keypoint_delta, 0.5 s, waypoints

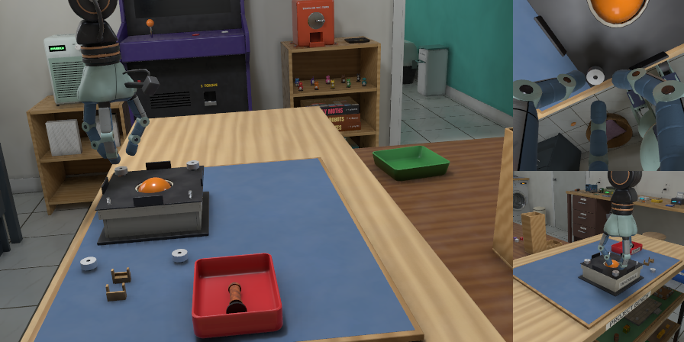R -254 275 874, 1 100 0, -82 1 -57, 32, tips 0 -23 147, 21 12 147, -21 12 147. Base. Camera 388, -2 35 94, 100 6 0

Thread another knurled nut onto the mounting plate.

R499497437476501513525500485t500501500i500500500m500500500 B500500500
